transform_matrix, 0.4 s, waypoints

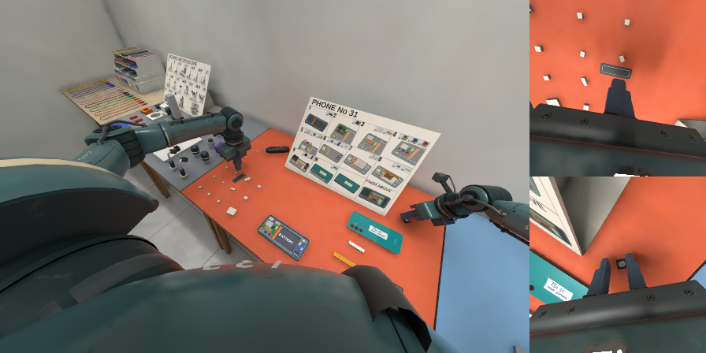R 607 -243 33, 28 22 -93, 61 -79 0, 25. L 503 376 64, 0 0 -100, 96 -29 0, 0. Base. Head 28 47. Camera 100 38 559, 60 32 -73, 47 -88 0
right matrix: 0.738 0.614 0.282 0.607 0.573 -0.789 0.221 -0.243 0.358 -0.001 -0.934 0.033; gripper: 0.025
left matrix: 0.286 0.958 -0.004 0.503 0.958 -0.286 0.002 0.376 0.001 -0.004 -1.000 0.064; gripper: 0.000
base: 0.000 0.000 0.000
head: 0.494 0.820

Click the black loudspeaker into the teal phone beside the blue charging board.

right matrix: 0.745 0.597 0.297 0.609 0.555 -0.802 0.219 -0.245 0.369 0.001 -0.929 0.026
